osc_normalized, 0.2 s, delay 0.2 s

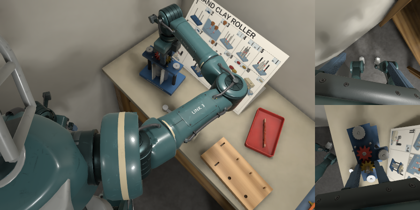R 492 -363 168, 1 0 -100, 75 -66 1, 36. L 295 62 21, 17 -3 -98, -21 -98 -1, 110. Base. Camera -110 -255 981, 44 -6 -89, -8 -100 3

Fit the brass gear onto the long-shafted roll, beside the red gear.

[0.000, 0.000, -0.006, 0.000, 0.000, 0.000, 0.41, 0.000, 0.000, 0.000, 0.000, 0.000, 0.000, -1.00, 0.000, 0.000, 0.000]
